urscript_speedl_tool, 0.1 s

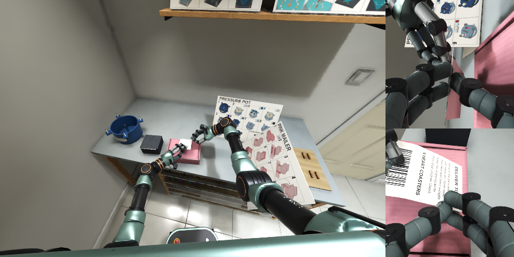R 9 645 491, -76 64 11, 3 -13 99, 0, tips 0 -6 145, 12 3 146, -12 3 146. L -53 643 420, 72 11 68, 2 98 -18, 0, tips 0 7 145, 12 -5 146, -12 -7 146. Base. Head -3 48. Camera 1580, 0 75 67, 100 0 0

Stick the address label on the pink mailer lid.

speedl(in_tool([0.018, -0.006, 0.075, 0.00, 0.00, 0.00]), a=5) # right
rq_move(254) # right
set_thumb([0.000, 0.000, 0.000]) # right
set_index([0.000, 0.000, 0.000]) # right
set_middle([0.000, 0.000, 0.000]) # right
speedl(in_tool([-0.005, 0.061, 0.011, -0.21, -0.01, -0.22]), a=5) # left
rq_move(255) # left
set_thumb([0.000, 0.000, 0.000]) # left
set_index([0.000, 0.000, 0.000]) # left
set_middle([0.000, 0.000, 0.000]) # left
set_base([0.000, 0.000, 0.00])
set_head([0.00, 0.00])
